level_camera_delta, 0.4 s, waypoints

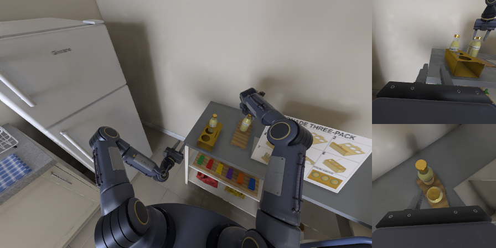R 428 553 620, 45 85 28, 52 0 -85, 56. L -27 645 458, 47 0 88, 88 -1 -47, 30. Camera 704, 0 72 70, 100 0 0

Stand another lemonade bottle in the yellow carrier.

R500500500500500500460 L500500500
